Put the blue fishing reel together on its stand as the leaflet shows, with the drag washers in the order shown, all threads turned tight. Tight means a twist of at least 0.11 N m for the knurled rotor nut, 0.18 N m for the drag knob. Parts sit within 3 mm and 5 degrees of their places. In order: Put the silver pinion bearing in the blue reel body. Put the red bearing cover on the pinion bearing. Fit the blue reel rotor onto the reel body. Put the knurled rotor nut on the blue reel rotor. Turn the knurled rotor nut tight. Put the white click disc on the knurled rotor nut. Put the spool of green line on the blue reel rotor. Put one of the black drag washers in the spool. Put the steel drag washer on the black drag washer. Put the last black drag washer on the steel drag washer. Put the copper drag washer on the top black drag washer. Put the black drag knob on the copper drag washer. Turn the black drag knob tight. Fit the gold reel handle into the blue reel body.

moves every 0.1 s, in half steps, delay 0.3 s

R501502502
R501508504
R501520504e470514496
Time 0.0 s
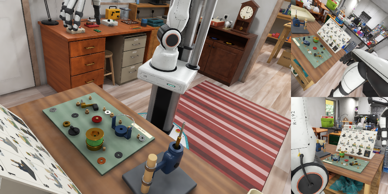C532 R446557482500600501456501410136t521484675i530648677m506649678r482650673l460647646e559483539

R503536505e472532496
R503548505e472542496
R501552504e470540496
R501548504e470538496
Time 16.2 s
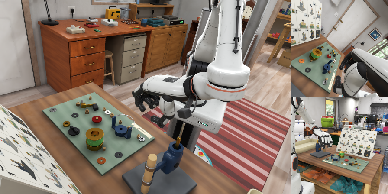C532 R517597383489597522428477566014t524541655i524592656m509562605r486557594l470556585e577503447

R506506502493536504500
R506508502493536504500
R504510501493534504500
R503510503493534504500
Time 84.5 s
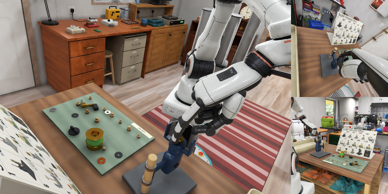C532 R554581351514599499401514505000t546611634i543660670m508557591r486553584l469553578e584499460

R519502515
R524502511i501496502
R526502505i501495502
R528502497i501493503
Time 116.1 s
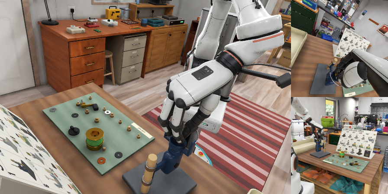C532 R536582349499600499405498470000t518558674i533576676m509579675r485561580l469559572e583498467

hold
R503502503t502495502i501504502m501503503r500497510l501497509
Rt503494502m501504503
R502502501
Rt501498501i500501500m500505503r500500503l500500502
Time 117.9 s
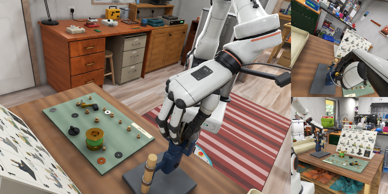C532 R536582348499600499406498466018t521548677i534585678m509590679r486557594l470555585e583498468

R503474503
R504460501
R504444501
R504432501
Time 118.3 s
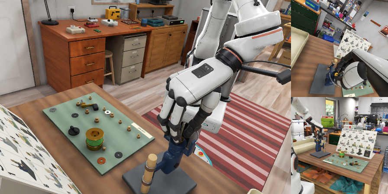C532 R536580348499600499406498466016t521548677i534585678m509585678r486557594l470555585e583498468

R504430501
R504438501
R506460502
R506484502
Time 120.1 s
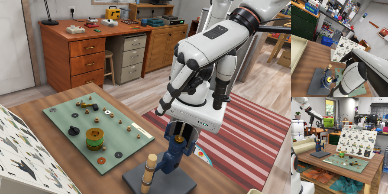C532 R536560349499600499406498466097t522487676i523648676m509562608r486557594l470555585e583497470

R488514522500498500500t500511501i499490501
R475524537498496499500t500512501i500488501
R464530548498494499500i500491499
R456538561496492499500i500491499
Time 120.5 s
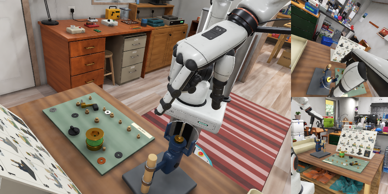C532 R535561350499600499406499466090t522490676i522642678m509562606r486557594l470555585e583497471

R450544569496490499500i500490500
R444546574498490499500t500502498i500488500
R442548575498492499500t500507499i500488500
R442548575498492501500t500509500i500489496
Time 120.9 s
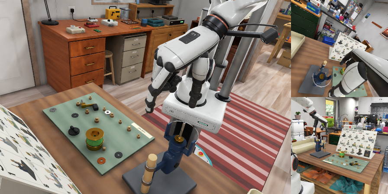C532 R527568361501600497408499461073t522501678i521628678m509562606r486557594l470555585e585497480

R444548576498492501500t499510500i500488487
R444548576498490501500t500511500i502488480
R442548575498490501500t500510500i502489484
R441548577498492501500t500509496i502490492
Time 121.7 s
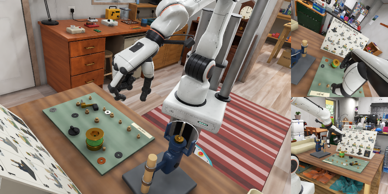C532 R501589392504600494415500447036t522522675i524596657m509562605r486557594l470555585e597499492

R444548576499492502500t501509496
R450550567499492502500t499498503i500498499
R462552554500492500500t500501502i501493498m500500497r500501497l500501498
R476548535t501498499i500500501m499500500r500501500l501500500
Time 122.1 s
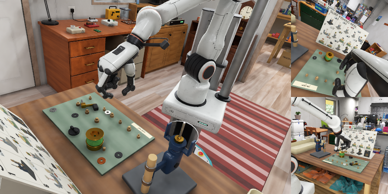C532 R488599408506599492419500441020t523535655i524592656m509562605r486557594l470555585e597498485

R488544520t502506497i500502501m500500501r500500501l500500501
R500530508m500500502
R503512503
hold
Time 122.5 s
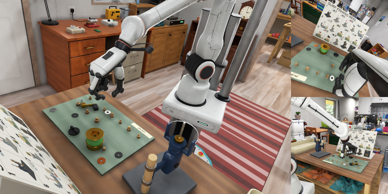C532 R480610418507599491422500438018t524537656i525590656m509562604r486558593l470555584e589497479

Rl501500500
hold
hold
hold
hold
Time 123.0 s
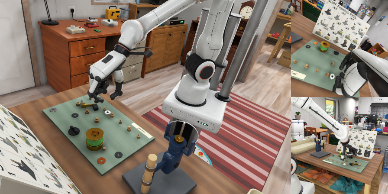C532 R480612419507599492422500438014t525541654i525592657m509562605r486557594l470555585e586497478

R502500501
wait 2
R504502501
R504512499500498500500
R507524498
R511536497
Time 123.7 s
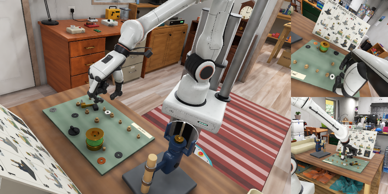C532 R480612418507599492422500438014t525541654i525592657m509562605r486557594l470555585e586497478

R512542495498500501500
R509544496
R506538500
R506528502
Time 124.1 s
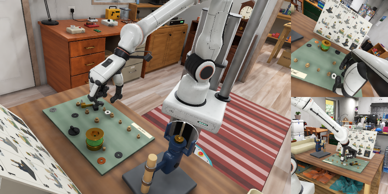C532 R481617418507599492422501437014t525541654i525592657m509562605r486557594l470555585e584497478

R504518501
hold
hold
hold
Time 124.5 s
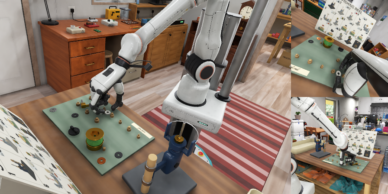C532 R482625417507599491422500437014t525541654i525592657m509562605r486557594l470555585e579497476

R501502502
hold
R504504501
hold
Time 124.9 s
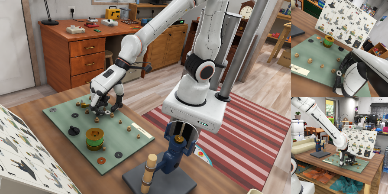C532 R482626417507599491422500437014t525541654i525592657m509562605r486557594l470555585e579497476

hold
R501502502
R501504502
hold
R504502501
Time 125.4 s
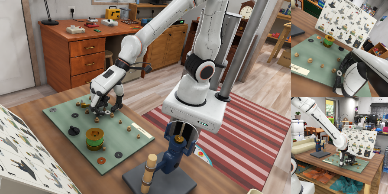C532 R482626417507599491422500437014t525541654i525592657m509562605r486557594l470555585e578497476

Ri499501500
hold
Rt499500501
hold
Rt499499501
Rt500502500i500498500
Rt500504500i500495500
hold
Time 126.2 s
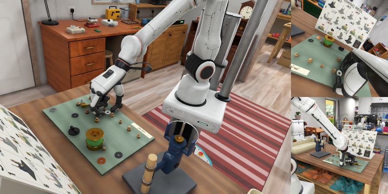C532 R482627417507599491422500437014t524542654i524592656m509562605r486557594l470555585e578497475

Rt500503500i501495500
Ri501495500
R503502503t500502500
Rt500502500i500495500
Rt500499500i500499500r500500499l500500499
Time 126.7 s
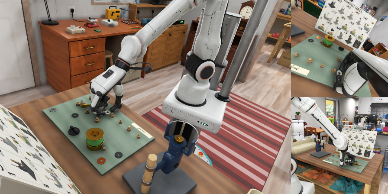C532 R482627417507599491422500437008t524546654i525588656m509562605r486557594l470555585e578497475

R504504501t500501499i500498499m500500497r500500496l500501497
Ri500498498m500499495l501500496
Rt500504499i500496499r500500496l501501496
Rm500500495r500500496l501501496
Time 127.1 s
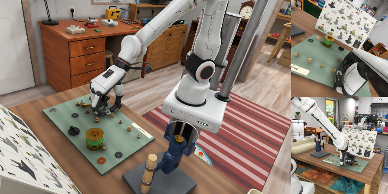C532 R482627417506599491422500437006t524546654i525585657m509562605r486557593l470555584e578497476

R501502502r500501496l500501497
Rm500501497l500501498
Rm500501498r500502498
R504500501
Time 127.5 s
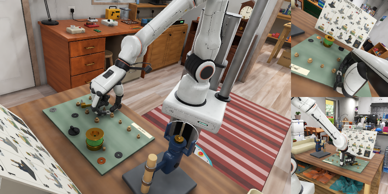C532 R482627417507599491422500437005t524546654i525584656m509561599r486557588l470557579e578497475

R504490501
R504478501
R504460501t501505499i501496498m500500499r500500499l500500499
R507446498t501506498i501495498m500500498r500501498l500500498
R519440483500506500500t501507498i501494498m500501496r499501497l500501497
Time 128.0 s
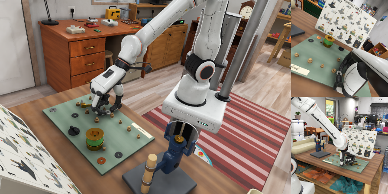C532 R482626417507599491422500437006t524546654i525584657m509562596r486559585l470558578e579497476

R532442467501512498500
R539450457501514498500i501493497m500501496r500501497l500501497
R539462457502514501500
R539468457500514500500
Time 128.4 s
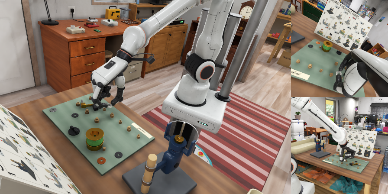C532 R483615415506599491421499439006t524547655i525584657m509563594r486560583l469558576e587497479

R541468455501514498500m500500499r499501498
R544466454501516498500
R544464452500516500500
R548460447498518499500
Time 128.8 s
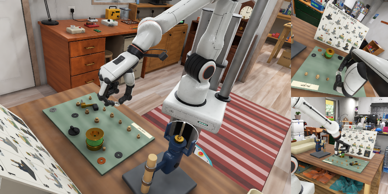C532 R491606405505599491415499448006t524546655i525584657m509564590r486561581l469559573e595498485

R554456440499520498500
R558452433501522498500
R561448428501522498500
R564448426501524498500
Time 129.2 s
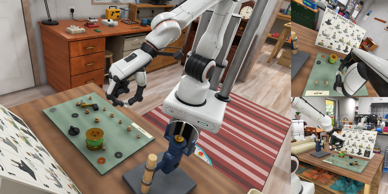C532 R500598395504599490409499459006t524546655i525584657m509564589r485561580l468559573e597499490

R566450427501524498500
R566450427501522498500
R565452429501522496500
R563454430501522496500
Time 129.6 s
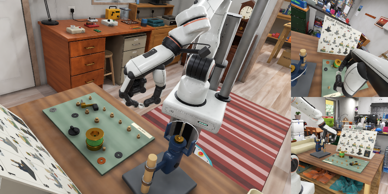C532 R511586379501599489403499476006t524546655i525584657m509564589r485561580l468559572e591498491

R560456432501520496500
R557460437501518496500
R550468447501514496500
R538480459501512496500
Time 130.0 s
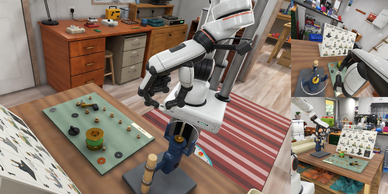C532 R524574364499599489400498494006t524546655i525584657m509564589r485561580l468559572e585497480

R526492472501510496500
R516500486501508498500
R509504496
hold
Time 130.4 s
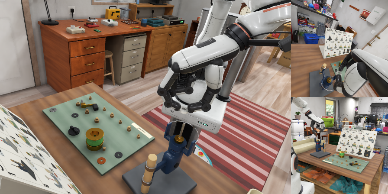C532 R534566352498599489400499507006t524546655i525584657m509564589r485561580l468559572e583498467

Ri501495497l501501500
Rt500504498i501496498l501500500
Ri500497498m500500502r500499502l501499502
Rm500499504r500499503l501499503
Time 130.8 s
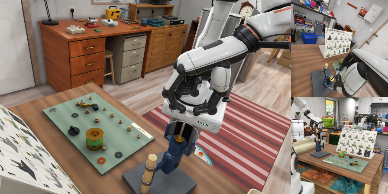C532 R536566349498599489401499510006t524546655i525584657m509564589r485561580l468559572e583498463

Rr500499503l501499503
Rm500499503r500499502
R504504501499500498500
R502510501495500495500
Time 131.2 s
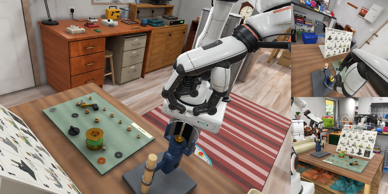C532 R536566349498599489401500510006t524547655i525584657m509563591r485560582l469558574e583498463

R498516501493500494500
R499520502493500494500r500500501l501500501
R501520502
R501516502499500498500
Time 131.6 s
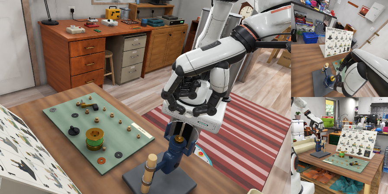C532 R536567349501599488401502510005t524547655i525584657m509562594r485559584l469558576e583498464

R504512501r500500499l501500500
R504508501
R504506501
R503506503i501497499r500500501
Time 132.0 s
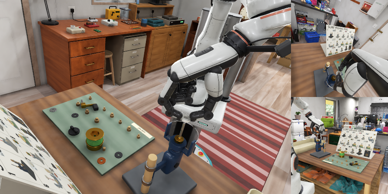C532 R535571349504599485401506510005t524547655i525584657m509562594r486559584l469558577e583498465

R504506501
R504506501
R504510501
R504514501
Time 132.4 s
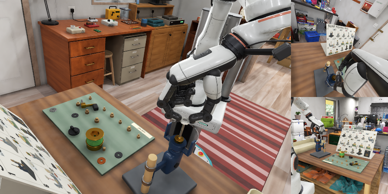C532 R535573349504599485401506510005t524547655i525584657m509562594r486559584l470558576e583498465

R504518501
R503522503
R503524503
R504524501
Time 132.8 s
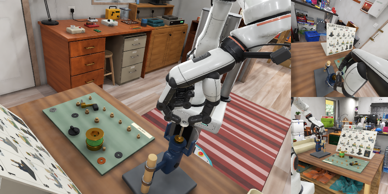C532 R535574349504599485401506510005t524547655i526584657m509562594r486559585l470558576e582498465

R504522501
R504518501
R504512501
hold
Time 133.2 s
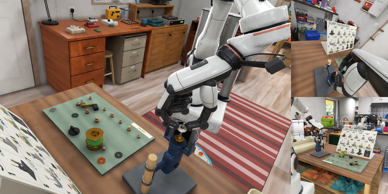C532 R535579349504599485401506510005t524547655i526584657m509562594r486559585l470558576e582498464

hold
hold
Rt500502499i500498499
Rt500501500i500499500
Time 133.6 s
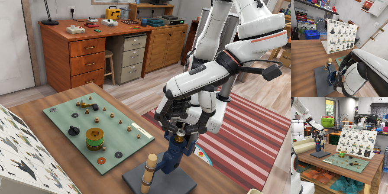C532 R535582349504599485401506510005t524547655i526584657m509562594r486559585l470557576e582498464

Rt500499500i500501500
Rt500498500i500502500
Rt500497500i500503500
Rt500495500i499506500m500500503r500499502l500499502
Ri499507500m500499507r500498504l501498504
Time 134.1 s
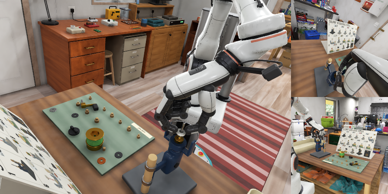C532 R535582349504599485401506510006t524547655i526584657m509562594r486559585l470557576e582498464

Rm500500508r500497505l501498504
Rm500500506r500498504l501499504
Rm500500504r500500503
Rr500500503l500500502
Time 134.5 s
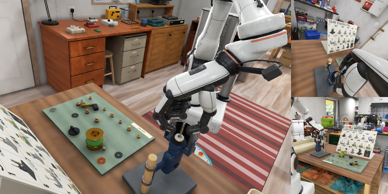C532 R535582349504599485401506510013t524542655i525591657m509562598r486558587l469556579e582498464

Ri500499499l500500502
Rr500500502
Rm500500501
R503498503
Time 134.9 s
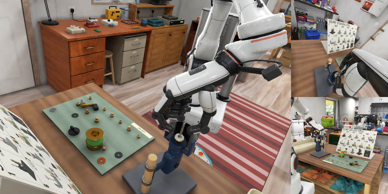C532 R535582349504599485401506510015t524541655i525593657m509562605r486557592l470555583e582498464

R503492503
R504482501
R504472501
R504460501
R504448501
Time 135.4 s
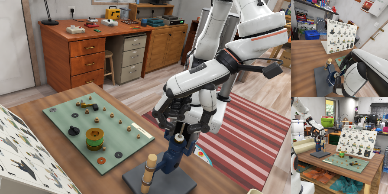C532 R535581349504599485401506510015t524541655i525592656m509561605r486557594l470555584e582498464

R504444501
R506448502
R506462502
hold
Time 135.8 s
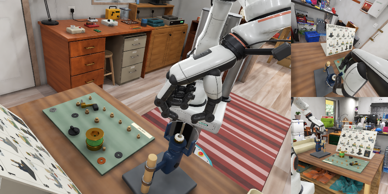C532 R535571349504599485401506510015t524541655i525592656m509561605r486557594l470555584e583498465

hold
hold
R504500501
Rt500499501i499502502
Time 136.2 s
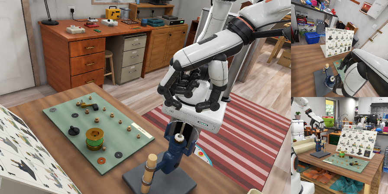C532 R535564349504599485401506510015t524541655i525592656m509561605r486557594l470555584e583498466

Rt501492510i498512513
Rt500477520i496532521
Rt500460520i498543517
Rt500457510i500535506
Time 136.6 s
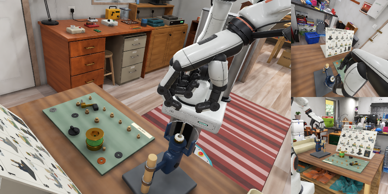C532 R535564349504599485401506510016t524540656i524594658m509561605r486557594l470555584e583498466

Rt498470500i501522498
hold
Rt498494498
hold
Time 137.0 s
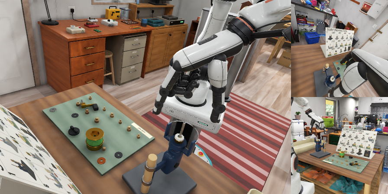C532 R535564349504599485401506510086t524494678i521642678m509561606r486557594l470555584e583498466

hold
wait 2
R485502508t499508502i500498501
R466504518501500502500t499514502i500493502
R445508526504500501500t500516501i500489501
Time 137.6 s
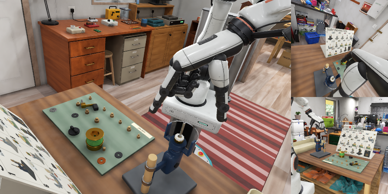C532 R535564349504599485401506510099t522485675i521648676m509561606r486557594l470555584e583498466

R433514531506500502500t500511500i500489501
R422524536507500504500t500510500i500489500
R415532539507500504500t500512500i500488500
R410542540507502504500t500513500i500489500
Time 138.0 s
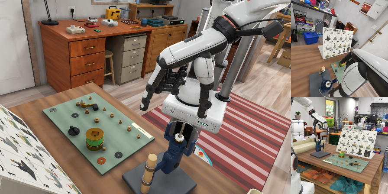C532 R526565353504599487401505510078t522500677i522638678m509561606r486557594l470555584e582498467

R413548538505502504500t500510500i500489500
R417554539505500505500t500502500i500489500
R417558539507500506500t500502500i500495500
R420560536507502506500t500498500i499500500
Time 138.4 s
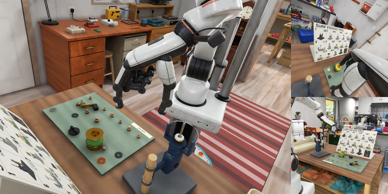C532 R507573361503600492401504510057t522515677i522624678m509561606r486557594l470555584e580498466

R422560535507502504500t500506500i500494500m500500499r500500499l501501499
R436558530505500505500t500501500i500498500m499500500r500500501l500500501
R452556524503500505500t500504500i501496500r500501500l501500500
R473550515t500499500i500501500r500500501l500500501
